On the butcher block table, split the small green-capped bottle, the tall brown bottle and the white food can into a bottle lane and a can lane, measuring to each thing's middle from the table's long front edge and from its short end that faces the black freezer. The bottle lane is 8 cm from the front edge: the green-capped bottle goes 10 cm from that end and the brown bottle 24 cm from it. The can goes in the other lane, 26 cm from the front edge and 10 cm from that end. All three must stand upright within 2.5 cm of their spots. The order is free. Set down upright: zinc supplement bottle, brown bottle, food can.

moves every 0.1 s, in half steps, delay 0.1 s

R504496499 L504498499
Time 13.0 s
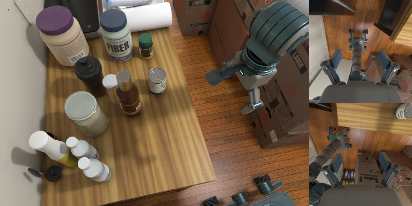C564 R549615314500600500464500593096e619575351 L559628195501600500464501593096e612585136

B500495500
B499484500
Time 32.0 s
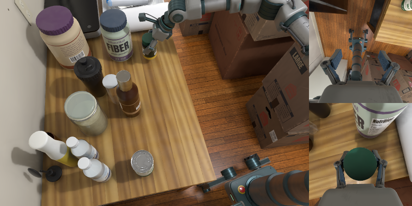C564 R491676402445584499497499600062e600610398 L547628233501600499464501593096e600585174

R539496396498472500500
R539496396498472500500
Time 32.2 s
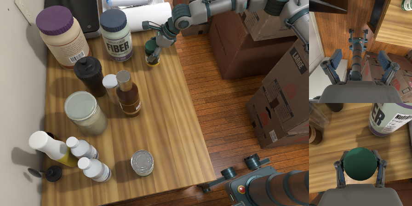C564 R494676391446584494487499599062e603607399 L547628233501600499464501593096e600585174

R537496397500472500500
R537496397500472500500
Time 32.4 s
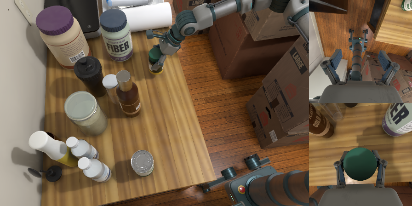C564 R498676380447584488477499597062e604605399 L547628233501600499464501593096e600585174

R537496395498474498500
R537496395498474498500
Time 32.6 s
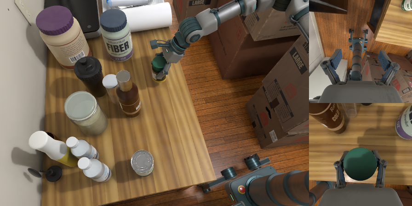C564 R502676369448584483467499594062e605604399 L547628233501600499464501593096e600585174

R537496395500472500500
R539496396500472500500
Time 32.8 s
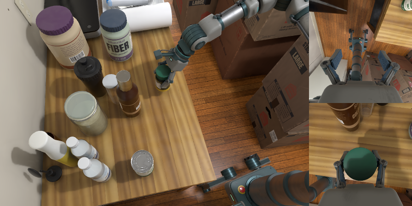C564 R506676358450584478458499591062e604605399 L547628233501600499464501593096e600585174

R539496396500474500500
R538496398498474500500
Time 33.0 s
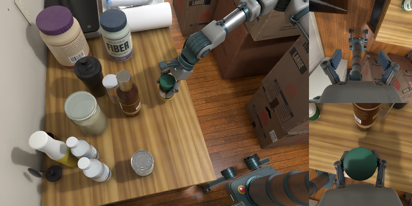C564 R510676347453584473449499586062e603606399 L547628233501600499464501593096e600585174

R538496398498472500500
R537496397500472500500
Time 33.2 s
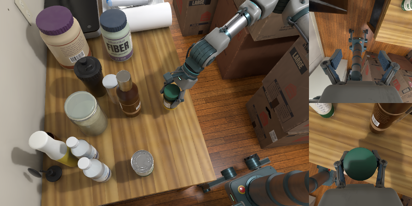C564 R514676336456584468441500581062e600609398 L547628233501600499464501593096e600585174

R537496397500474500500
R538496398500474500500
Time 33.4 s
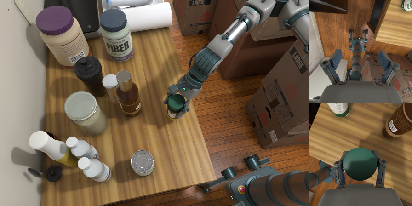C564 R517676325459584464433499574062e596613397 L547628233501600499464501593096e600585174

R538496398500472500500
R538498398500474500500
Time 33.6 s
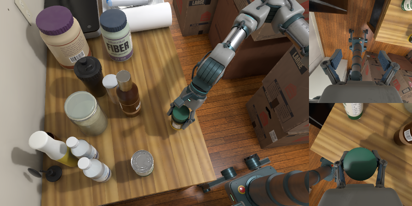C564 R521676314463584460426499567062e592619395 L547628233501600499464501593096e600585174

R538504400498474500500e448556468
R534512407498476500500
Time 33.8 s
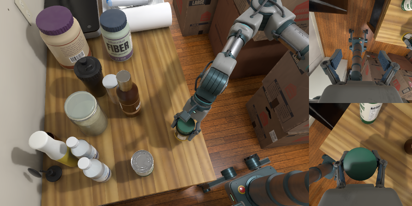C564 R525676303467584457420499560062e586625392 L547628233501600499464501593096e600585174

R528522428500482500500
R520534453500488500500
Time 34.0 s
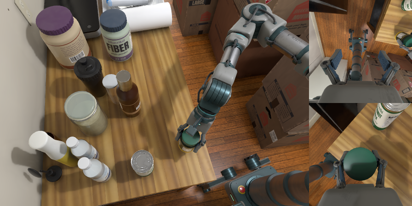C564 R528678293471584454415500552062e581631388 L547628233501600499464501593096e600585174

R511534476
R506528491500498500500
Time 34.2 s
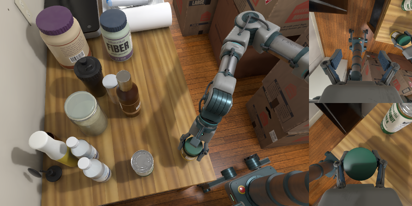C564 R530682289473584453413500549062e580634386 L547628233501600500464501593096e600585174

R505518497500498500500
R504510499
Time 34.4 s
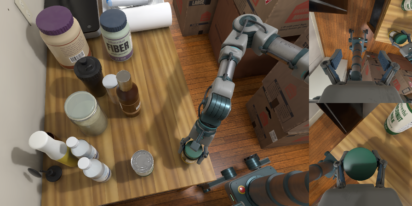C564 R530685289473584453413500549062e580634386 L547628233501600499464501593096e600585174

hold
hold
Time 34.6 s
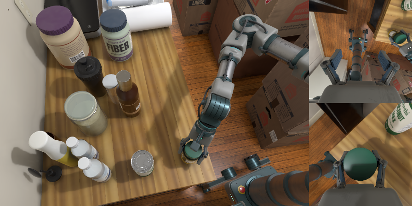C564 R530685289473584452413500548062e580634386 L547628233501600499464501593096e600585174

hold
hold
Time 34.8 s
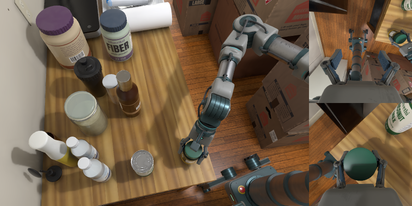C564 R530685289473584452412500548062e580634386 L547628233501600500464501593096e600585174

R504510499502500500534
hold
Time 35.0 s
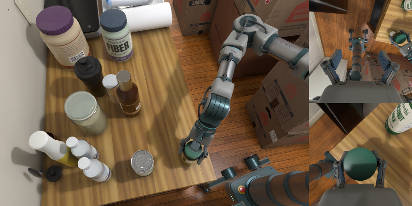C564 R530685289473584452412500548062e580634386 L547628233501600499464501593096e600585174

hold
hold
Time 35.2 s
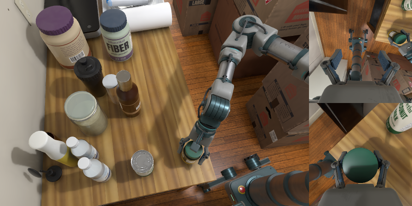C564 R530687289474584453412500548086e580635386 L547628233501600500464501593096e600585174

hold
hold
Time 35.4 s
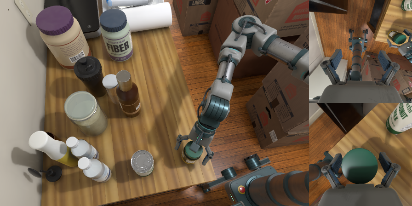C564 R530687289473584453412500548096e580635386 L547628233501600499464501593096e600585174

R504492501
R505482503
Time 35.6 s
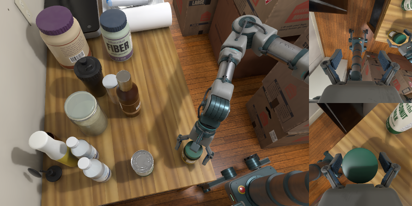C564 R530687289473584453412500548096e580635386 L547628233501600499464501593096e600585174

R509466508
R513442517
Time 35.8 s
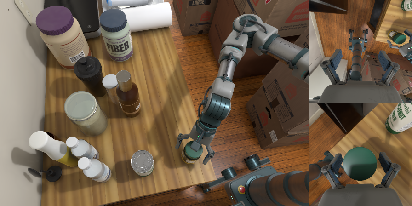C564 R531684290473584453413499548096e581633387 L547628233501600499464501593096e600585174

R515422524
R511410533500504500500
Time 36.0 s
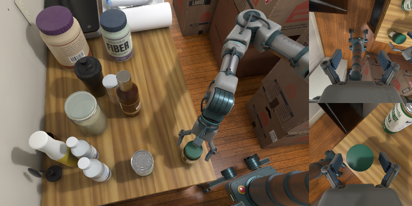C564 R532676292473584453413499549096e583628390 L547628233501600500464501593096e600585174

R501406541500506500500
R483410550500512500500
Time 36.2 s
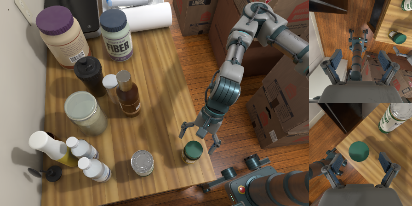C564 R532666297472584453414499551096e586623392 L547628233501600500464501593096e600585174

R463420556500518500500
R447430558500522500500
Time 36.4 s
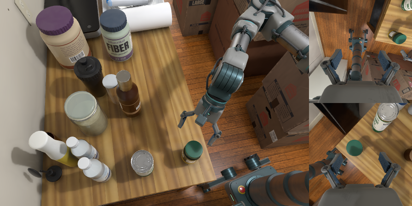C564 R526655305468584456419499558096e589619394 L547628233501600500464501593096e600585174

R438438560500524500500
R437442562500526500500
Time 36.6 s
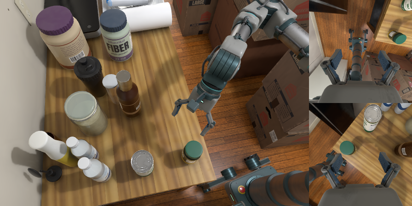C564 R521651310465584458423500564096e590618394 L547628233501600500464501593096e600585174

R437442562500526500500
R437442562500526500500
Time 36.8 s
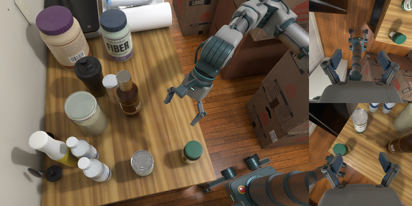C564 R514645317462584462429500571096e589618394 L547628233501600500464501593096e600585174

R437442562500526500500
R435442562500526502500
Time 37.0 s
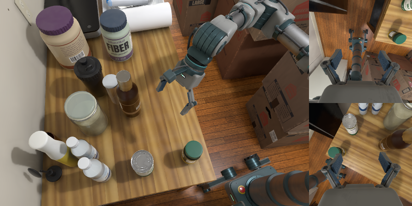C564 R507639324459584465436501577096e587619393 L547628233501600499464501593096e600585174

R435444562502528502500
R437444562502528500500
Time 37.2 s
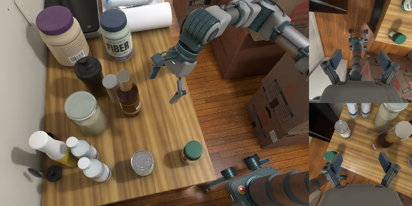C564 R499633331455584469444500583096e583620390 L547628233501600499464501593096e600585174

R438446560502526500500e455504470
R439456556502526502500e458502468
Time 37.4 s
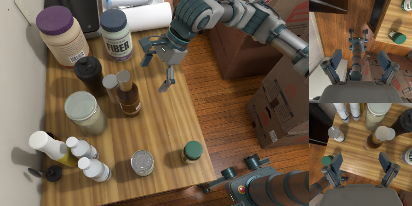C564 R492628338453584474452501588096e578621387 L547628233501600499464501593096e600585174

R444470549502524502500e460502469
R456494533502516502500
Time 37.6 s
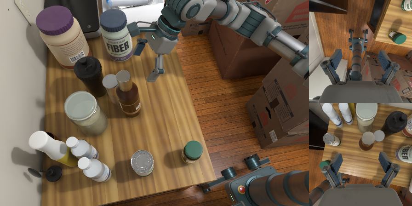C564 R486624343451584478460501592096e574621384 L547628233501600499464501593096e600585174

R470512518502510502500
R484518507
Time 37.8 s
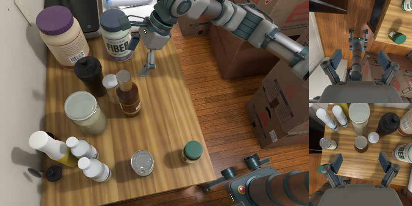C564 R482626346450584480463500593096e573621383 L547628233501600499464501593096e600585174

R496514499
R503506497
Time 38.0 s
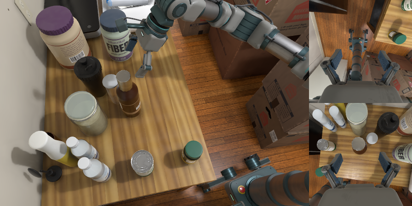C564 R481628346449584480464500593096e573622383 L547628233501600499464501593096e600585174

hold
hold
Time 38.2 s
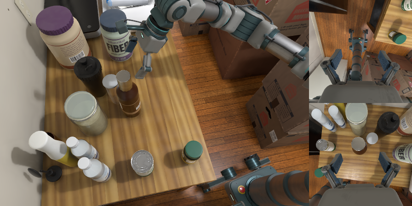C564 R481628346449584480464500593096e573622383 L547628233501600499464501593096e600585174

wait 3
R502498498
hold
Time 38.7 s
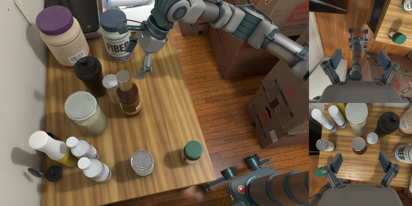C564 R481628346449584481464500593096e573622383 L547628233501600499464501593096e600585174

hold
hold
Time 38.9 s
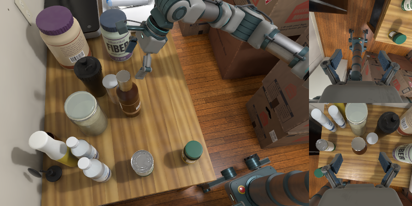C564 R481629346449584481464500593096e573622383 L547628233501600500464501593096e600585174

R499506496
R491518492
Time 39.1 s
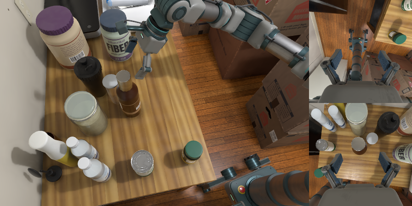C564 R480629346449584481464500593096e573622383 L547628233501600499464501593096e600585174

R483534486500502500500
R475546482
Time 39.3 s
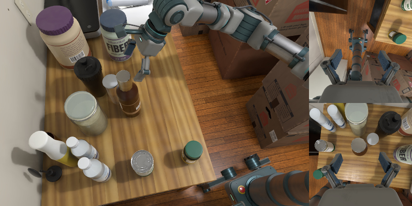C564 R478633344449584481464500593096e572624382 L547628233501600499464501593096e600585174

R471552482
R471552483
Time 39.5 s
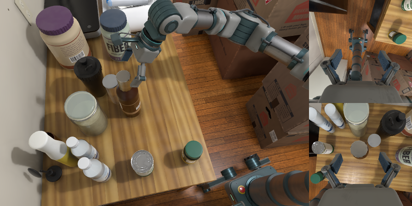C564 R475639342449584481465500593096e571626381 L547628233501600499464501593096e600585174

R476544487
R482532490
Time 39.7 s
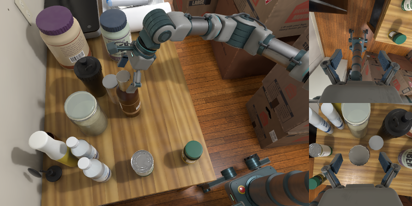C564 R472645341449584481464500593096e569628379 L547628233501600499464501593096e600585174

R489518494
R497508497
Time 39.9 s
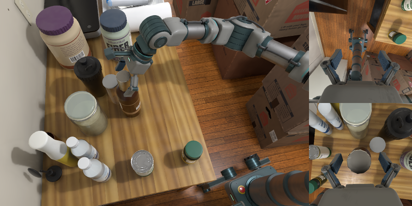C564 R470648341449584481465500593096e569629378 L547628233501600499464501593096e600585174

R500500498
hold
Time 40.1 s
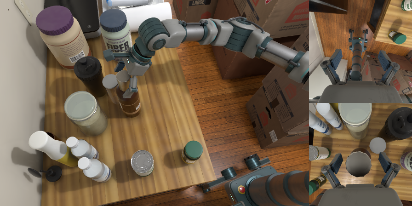C564 R469648340449584481465500594096e569629378 L547628233501600499464501593096e600585174

hold
R505496497500500500460
R505496497500500500460
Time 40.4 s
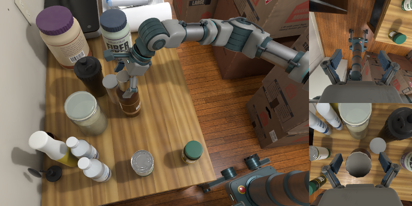C564 R469648340449584481465500593096e569629378 L547628233501600499464501593096e600585174

R504496499500500500460
R502496498500500500460
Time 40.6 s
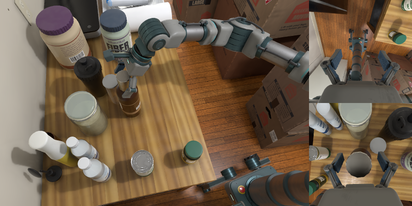C564 R470648340449584481465500593074e569629378 L547628233501600499464501593096e600585174

R502496498500500500460
R504496499500500500460
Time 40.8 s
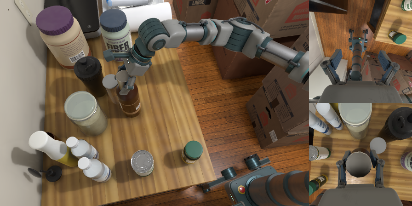C564 R469648340449584481464500593046e568629378 L547628233501600500464501593096e600585174

R504494501500500500490
R504486501500500500490
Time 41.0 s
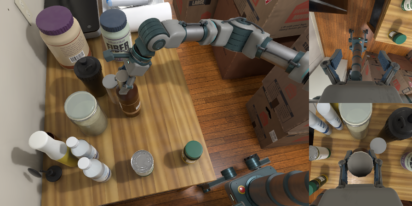C564 R470648340449584481464500593046e568629378 L547628233501600500464501593096e600585174

R506474501500500500490
R508456500
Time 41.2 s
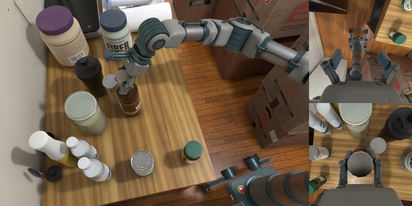C564 R469648341450584481464500593046e568629377 L547628233501600499464501593096e600585174

R513444499
R515444499
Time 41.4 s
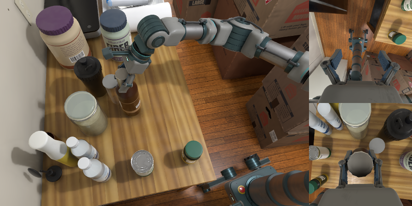C564 R470644341450584481464500593046e567627377 L547628233501600499464501593096e600585174

R513458499
R509476498
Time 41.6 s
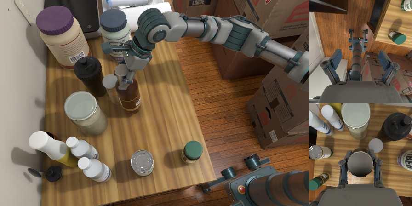C564 R471639341450584481465500593046e567626377 L547628233501600499464501593096e600585174

hold
hold
